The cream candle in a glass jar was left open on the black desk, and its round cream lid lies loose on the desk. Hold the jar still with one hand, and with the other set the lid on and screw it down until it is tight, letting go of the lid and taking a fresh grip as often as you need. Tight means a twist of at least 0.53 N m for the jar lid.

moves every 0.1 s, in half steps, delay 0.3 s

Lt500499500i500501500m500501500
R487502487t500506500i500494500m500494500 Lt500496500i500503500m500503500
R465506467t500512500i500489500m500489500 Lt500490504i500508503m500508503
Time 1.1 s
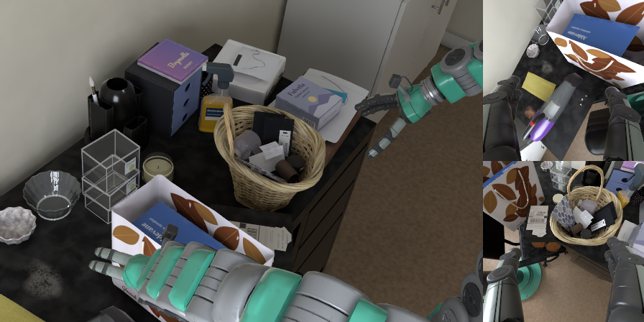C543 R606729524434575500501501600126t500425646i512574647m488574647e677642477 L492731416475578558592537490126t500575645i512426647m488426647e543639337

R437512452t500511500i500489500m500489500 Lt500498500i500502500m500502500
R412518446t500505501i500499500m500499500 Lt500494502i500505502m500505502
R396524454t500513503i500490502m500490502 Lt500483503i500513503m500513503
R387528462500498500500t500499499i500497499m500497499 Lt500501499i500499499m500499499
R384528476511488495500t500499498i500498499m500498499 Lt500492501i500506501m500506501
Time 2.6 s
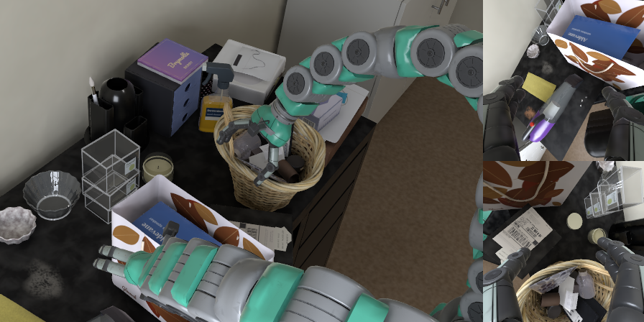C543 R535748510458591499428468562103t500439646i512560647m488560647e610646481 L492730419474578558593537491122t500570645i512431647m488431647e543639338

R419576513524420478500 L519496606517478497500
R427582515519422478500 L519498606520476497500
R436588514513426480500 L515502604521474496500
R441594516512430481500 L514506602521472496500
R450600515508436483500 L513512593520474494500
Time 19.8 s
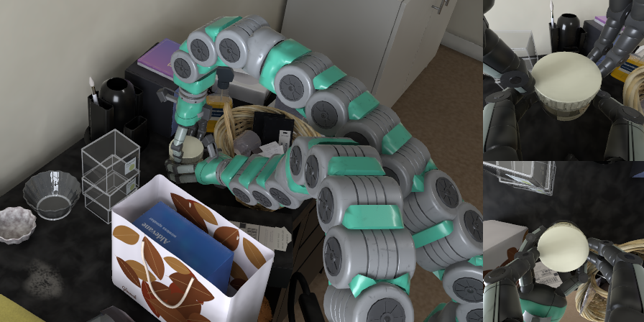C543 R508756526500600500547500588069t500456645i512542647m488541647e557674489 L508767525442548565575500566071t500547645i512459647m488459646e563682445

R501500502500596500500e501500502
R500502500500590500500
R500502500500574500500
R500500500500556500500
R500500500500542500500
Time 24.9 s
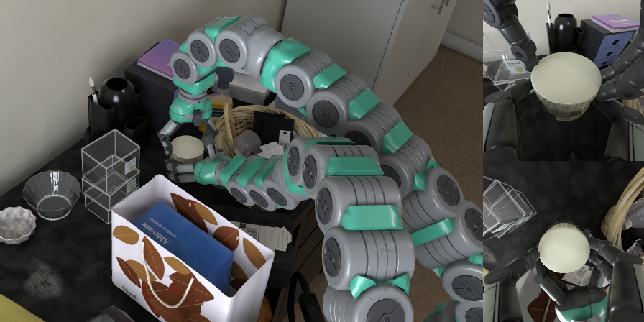C543 R508757526500600500592500539069t500457645i512542647m488542647e557674489 L508767525444548567577501564070t500546645i512459647m488459647e562682444

hold
hold
Rt500534492i500472495m500473495 L499500498500492500500
R498500501498502501500t500517498i500486499m500487499
R498500501498496501500t500499500i500500501m500500501
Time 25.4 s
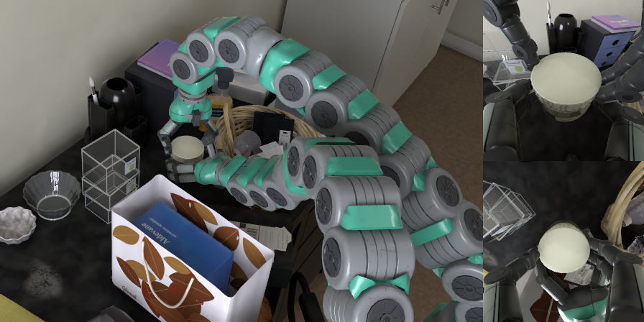C543 R508757526500600500594500535069t500457645i512542647m488542647e557674489 L508767525444548567577500564070t500546645i512459647m488459647e562682444

R500498500500494500500i500501500m500501500
R500498500501496502500t500499500i500501500m500501500
Rt500499500i500502500m500502500
R501494502501502502500t500498500i500503500m500503500
R501472502509502511500t500491500i500509500m500509500
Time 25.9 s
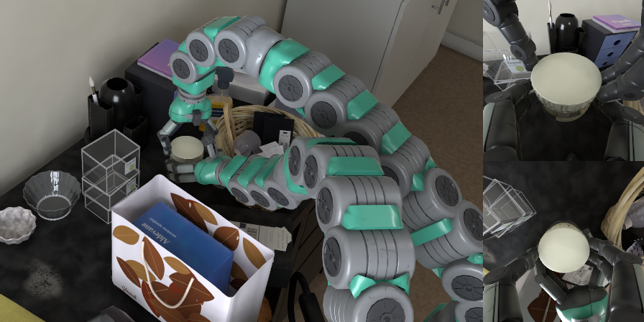C543 R508757526500600500592500540073t500454645i512544647m488544647e557674489 L508767525443548566576501565070t500546645i512459647m488459647e563682445

R501450502517500523500t500487500i500510500m500510500 L502498499500500500500
R504440502521500529500t500491500i500508499
R504442507526500533500t500497500 L500498500500502500500
R503444508527500535500
R505442511529500539500
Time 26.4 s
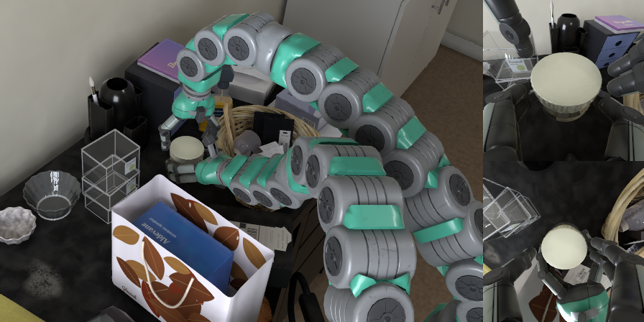C543 R508753527494600505591503540084t500449645i512550647m488550647e563666486 L508767525442548565575500566070t500546645i512459647m488459647e563682445

R504438514531500542500
R511432514532500544500 L497502499
R525426510528500537500 L481520507
R538432507520500528500 L465540520
R528458504 L460554537500498500500
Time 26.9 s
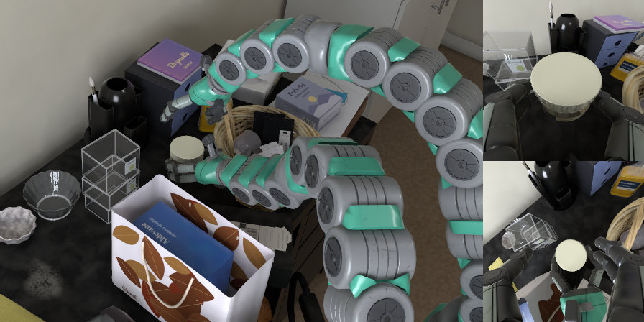C543 R507736530460586531586524544095t500443645i512556646m488556647e584650477 L508767525442549566575501566070t500546645i512459647m488459647e563682445

R511482503503498505500 L465564550501496502500
L470568557503496501500
L474572556502496499500
R500502500 L474570556501496502500
L476574553501498502500
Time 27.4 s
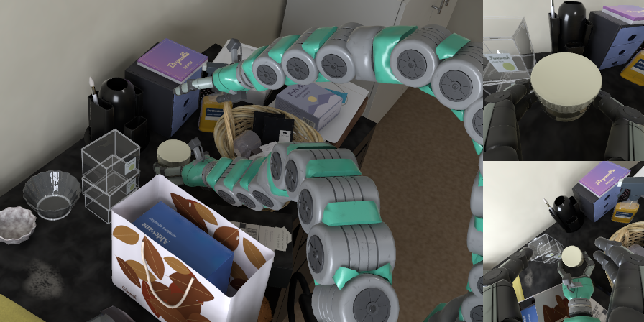C543 R513721532443570543580535549095t500443645i512556646m488556647e598643470 L500777533441548565574501567070t500546645i512459647m488459647e556693452

L478570544
L483566537
L489550521
L495530510
L499514503
